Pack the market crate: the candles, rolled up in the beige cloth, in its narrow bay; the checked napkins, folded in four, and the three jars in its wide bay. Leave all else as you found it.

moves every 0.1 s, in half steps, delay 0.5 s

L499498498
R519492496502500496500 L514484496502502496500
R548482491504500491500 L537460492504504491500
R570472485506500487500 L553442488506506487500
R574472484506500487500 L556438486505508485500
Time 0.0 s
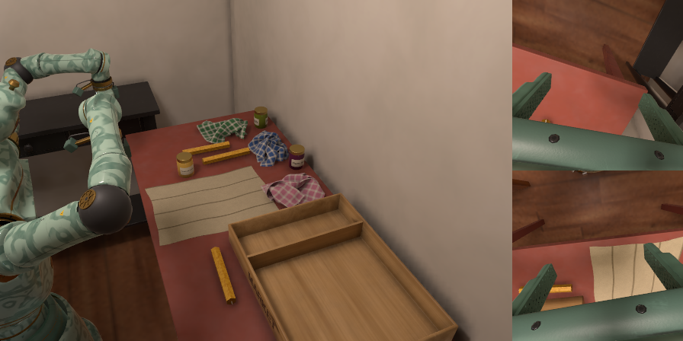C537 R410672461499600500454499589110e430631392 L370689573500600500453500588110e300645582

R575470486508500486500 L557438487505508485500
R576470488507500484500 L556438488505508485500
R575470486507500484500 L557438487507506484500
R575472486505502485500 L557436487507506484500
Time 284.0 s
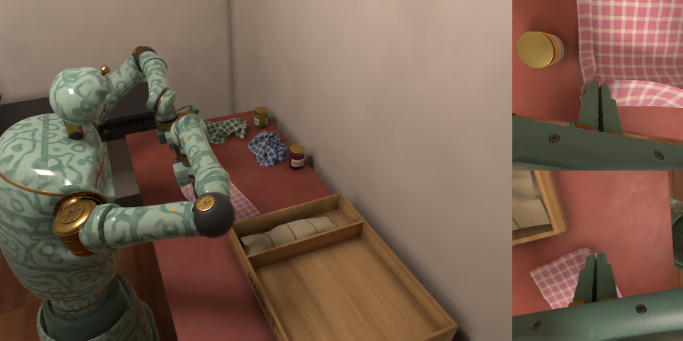C537 R462693469508599485407502464002e477649408 L441693522517598507535500406002e406638586

R548450518502500492500 L548450518512500470500
R548456518504500491500 L548454518511500468500
R547456517503500489500 L547454517511500468500
R545456518503500489500 L545454518511500468500
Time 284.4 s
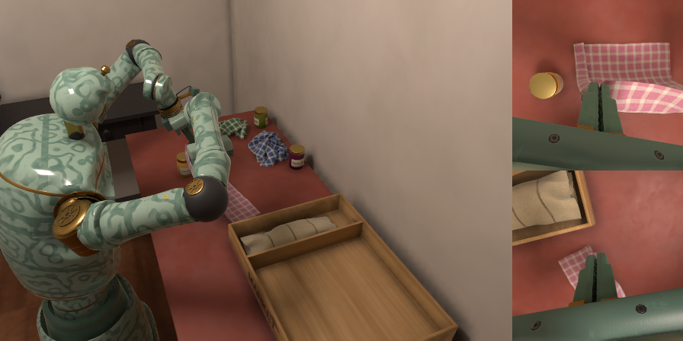C537 R473680472511598486407506464002e474639409 L452679527539591514535500406002e403632585

R545454518505500488500 L545454518514500469500
R546454519506500490500 L546454519514500469500
R548458518504500491500 L547454517511500468500
R551468519503500489500 L551466519510500466500
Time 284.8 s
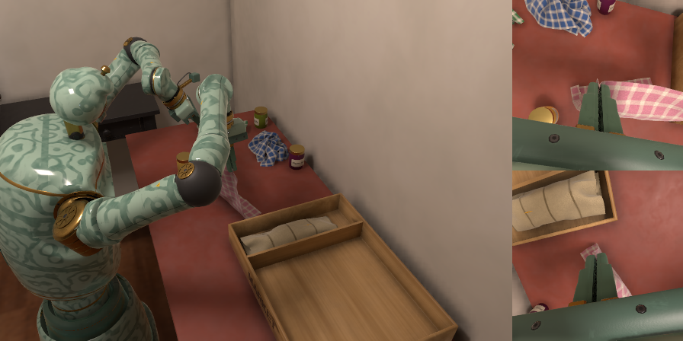C537 R485668477517598488407512464002e470630413 L464668531560577522535500406002e402630584

R552478521503500489500 L553478523512500465500
R554484522503500489500 L554482522514500464500
R556484521504500491500 L556482521514500464500
R556484521506500490500 L553484520514500464500
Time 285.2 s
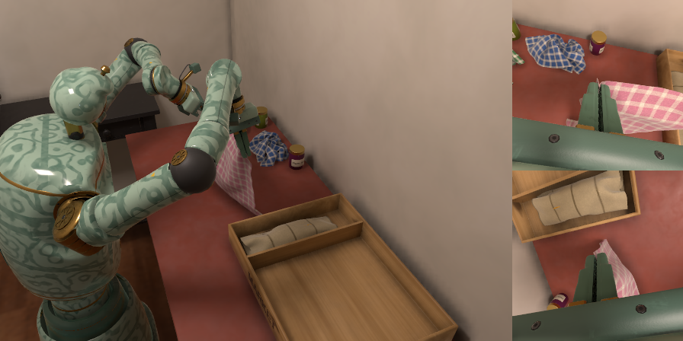C537 R495659481524597491408519465002e467626417 L474658535575560528535500406002e403631585

R551486519504500491500 L548486518513500467500
R531490514502500492500 L530490512510500478500
hold
hold
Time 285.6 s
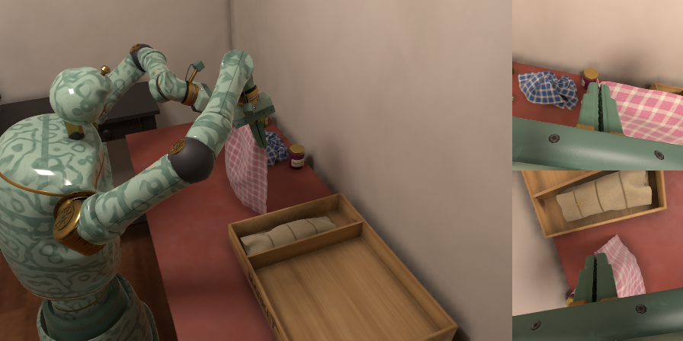C537 R506655485530595493410526465002e467625424 L485654539587537533536500407002e406638586

hold
L500500500
R500500500
hold
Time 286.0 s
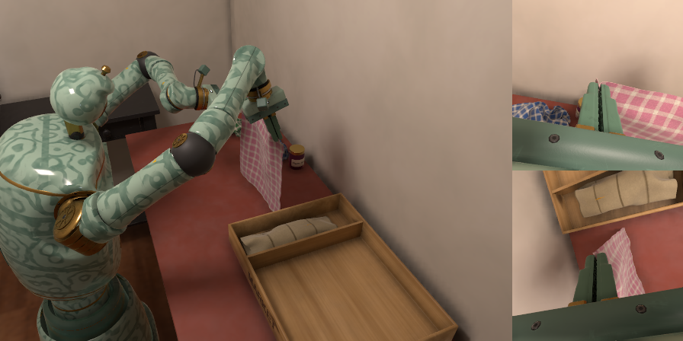C537 R513653488535594494411531466002e466625428 L492652542591521535536500407002e408642586

hold
hold
hold
hold
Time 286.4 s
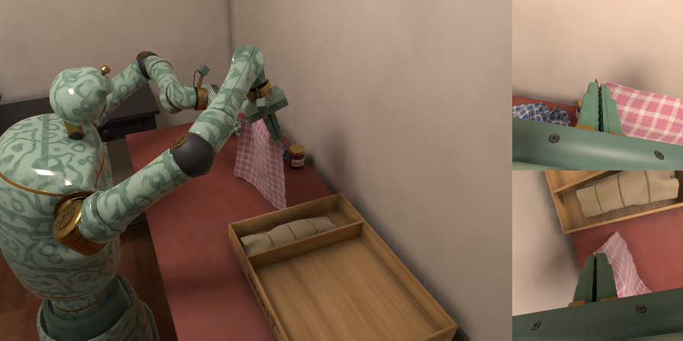C537 R513653488535594494411531466002e467625428 L492652542591521535536500407002e408643586

hold
hold
hold
hold
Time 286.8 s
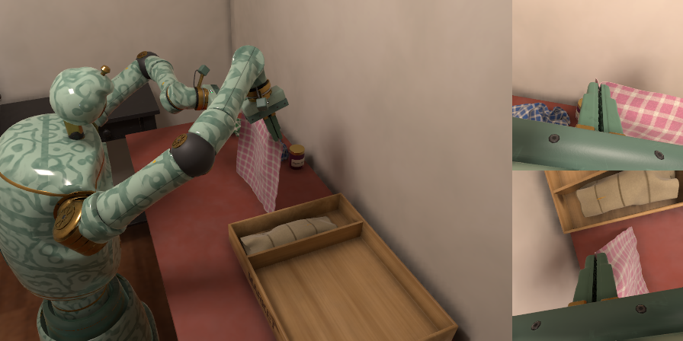C537 R513653488535594494411531466002e467625428 L492652542591521535536500407002e408643586

hold
hold
hold
hold
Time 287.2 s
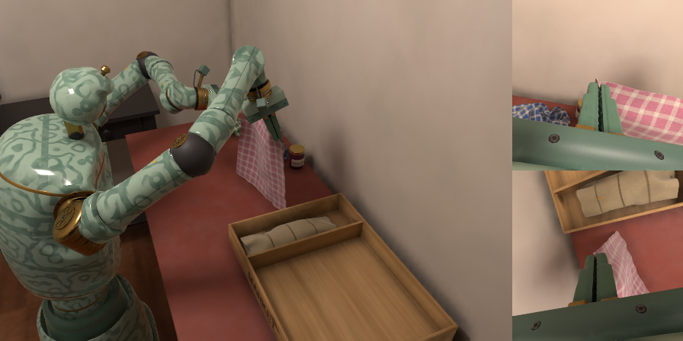C537 R513653488535594494411531466002e467625428 L492652542591521535536500407002e408643586

hold
hold
hold
hold
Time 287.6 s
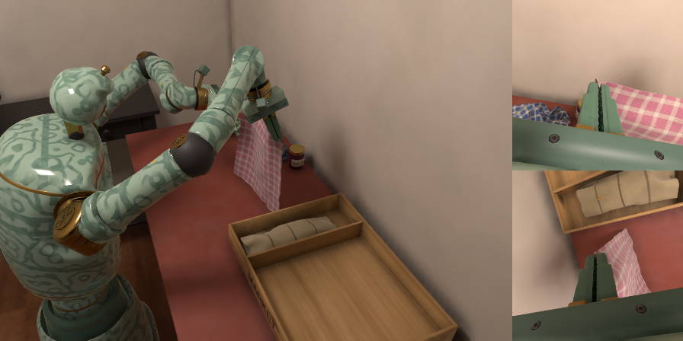C537 R513653488535594494411531466002e467625428 L492652542591521535536500407002e408643586

hold
hold
hold
hold
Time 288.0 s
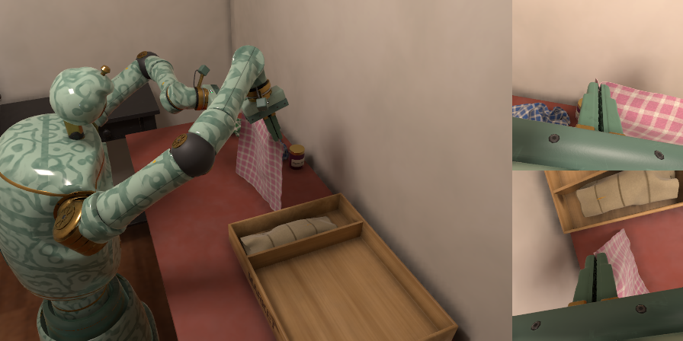C537 R513653488535594494411531466002e467625428 L492652542591521535536500407002e408643586

hold
hold
hold
R503500501502500499500 L504500500502486503500
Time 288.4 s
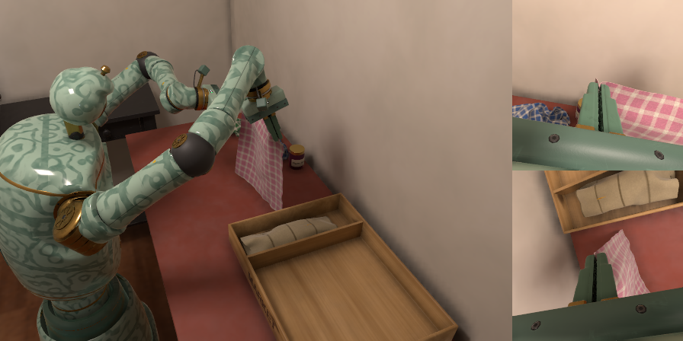C537 R513653488535594494411531466002e467625428 L492652542591521535536500407002e408643586

R508500502504498500500 L511502503505472509500e532468451
R513500502506498499500 L514502501507464512500e541462435
R513500502508498498500 L513500502506464515500
R509498504507498496500 L510498501505464513500
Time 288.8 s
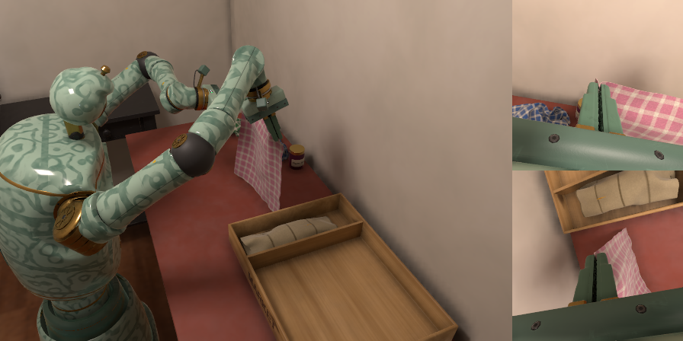C537 R513653488535594494411531466002e467625428 L492652542591521535536500407002e408643586

R507498505505498497500 L507498500507464512500
R509500504505498497500 L509500499507464512500
R511500503506498499500 L512500500508464514500
R511498503506498499500 L510498501507464512500
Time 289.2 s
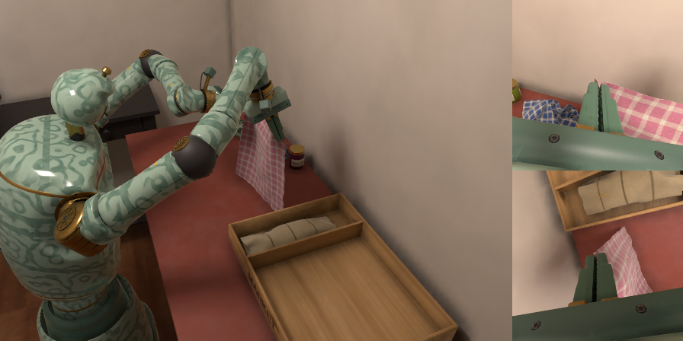C537 R516654488535593498412533466002e468627427 L495653543580526555555507417002e415636575

R505500501506498499500 L503500498505468513500
R486514496504498502500 L486512492501480513500
R470526488503498510500 L469526486496492514500
R459532485504498514500 L459532485495498515500
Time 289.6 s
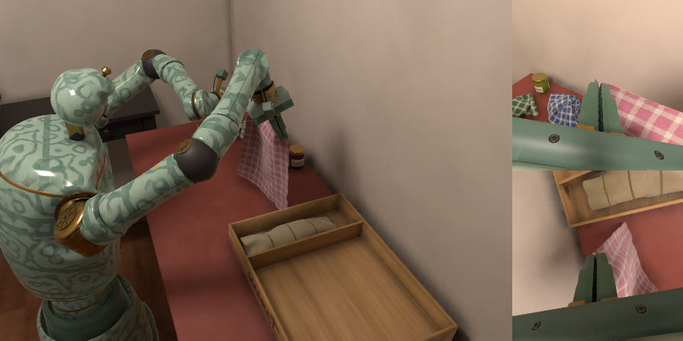C537 R518654489537593503413536466002e469629427 L498653543560529574573517434002e422631560

R456532484503498517500 L456532484495500515500
R456534484503498517500 L456534484493500516500
R458536483502498515500 L456534484493500516500
R455540482501498513500 L456540484493500516500
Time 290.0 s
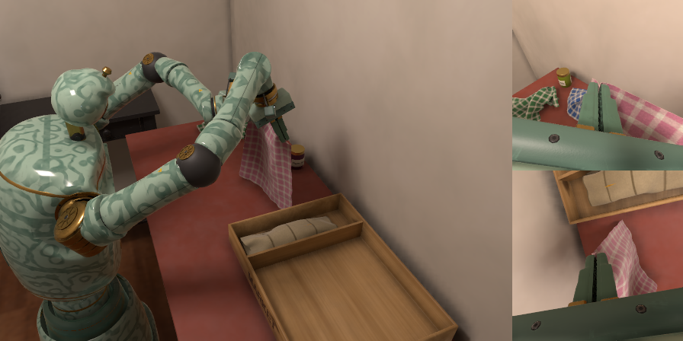C537 R516656488535594506412535466002e470631423 L496656541545533583580525446002e423628550

R452546482500498512500 L453546483493500516500
R452548482500500512500 L452550482491500517500
R452550482500500512500 L451550480491502517500
R452548482500498512500 L451548480491502517500
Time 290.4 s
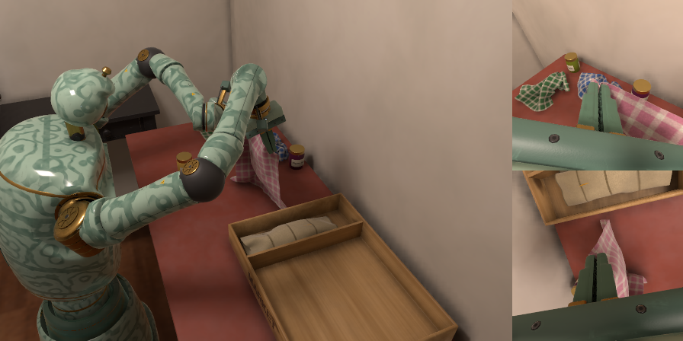C537 R507664485525597509410526466002e472635416 L487663538542541581577532444002e421624549

R452548482500498512500 L452548482491502517500e505506504
R450550483500500512500 L452550482491500517500
R449550481500500512500 L452550482491500517500
R451550480500500512500 L452550482491502517500
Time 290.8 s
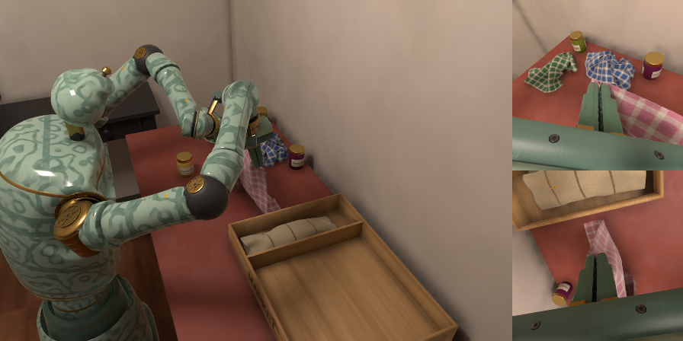C537 R498674482517598509408519465002e475641409 L477673535538549578572537442002e420623549

R452548482500498512500 L449548481491502517500
R449546481500498512500 L447546480490502518500
R444542479500500512500 L444542479486504520500
R442540476497500511500 L443540478484504521500
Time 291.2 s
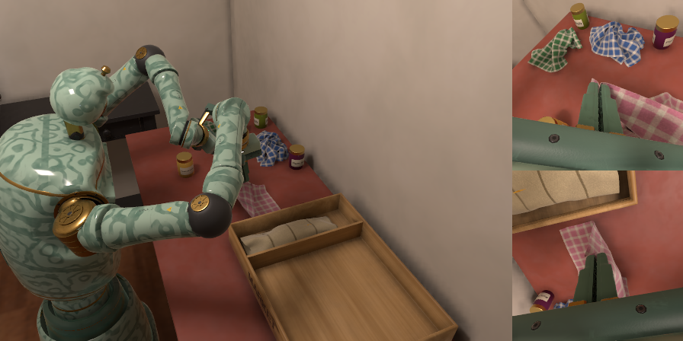C537 R489683478510599509407513465002e476646404 L469682531533557575568541439002e420623550

R443538478497500511500 L444538479486504520500e509522516
R449528481 L451528480488502519500
R458514483 L458516483489502516500
R459506485 L459508485489502513500
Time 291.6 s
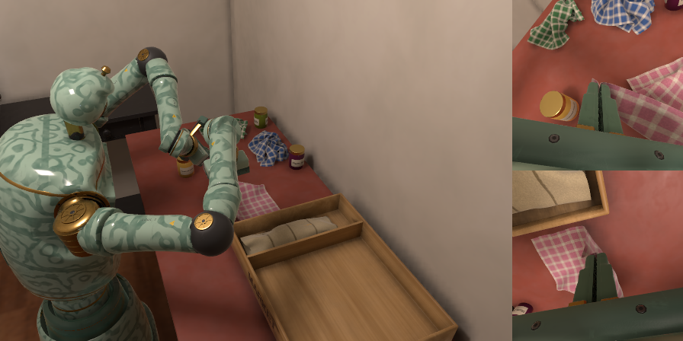C537 R477694474502600509407505464002e476656398 L457693527527567569560545434002e422625551

R461506486 L461506486492502510500
R476504491 L476504491495500507500
R491502496 L491502496
hold
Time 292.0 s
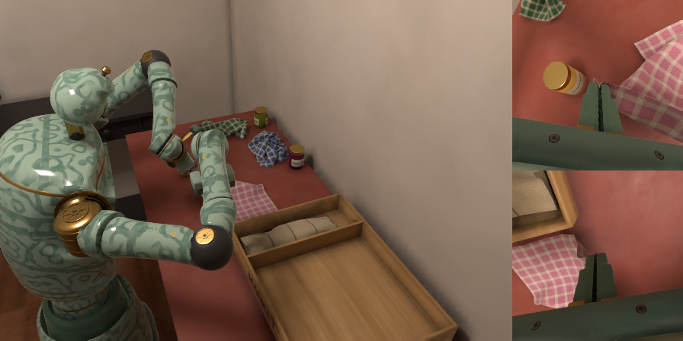C537 R467700470497600508407500464002e476660395 L447699523519576562553546428002e423628553

hold
hold
hold
hold
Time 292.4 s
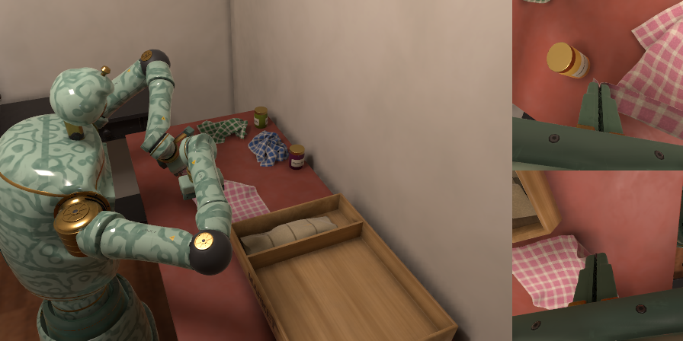C537 R462701468497600508407500464002e476661394 L441700521515579559550546426002e422628554

R485516495497500499500 L485516495487504505500
R471534489495500499500 L471534489475506508500
R465544488494500497500 L464544491469508511500
R465542488494500497500 L466544490468508512500
R464542486492500498500 L465544488468508512500
R467540487492500498500 L467540487469506511500e496574553
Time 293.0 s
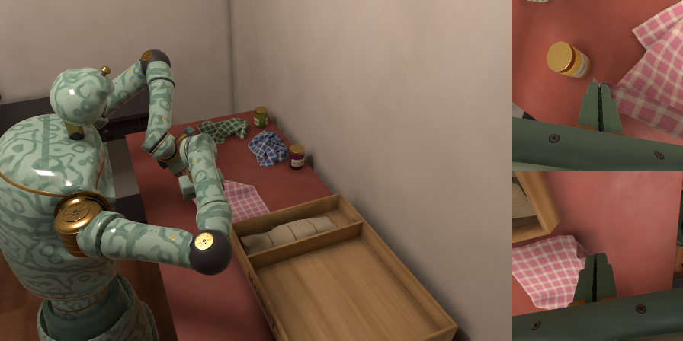C537 R462701468497600508407500464002e476661394 L441700521515579559550546426002e422628554

R479526492 L477524493482504508500
L491508496
hold
L499500498
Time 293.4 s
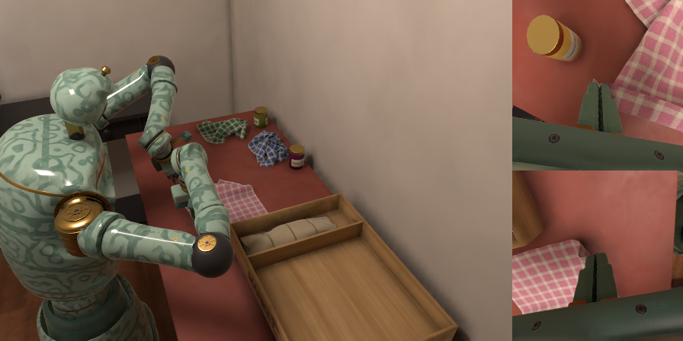C537 R455710465499600503407500464002e477666395 L434710519511591539542531415002e423642568

hold
hold
L498500501
R498500501
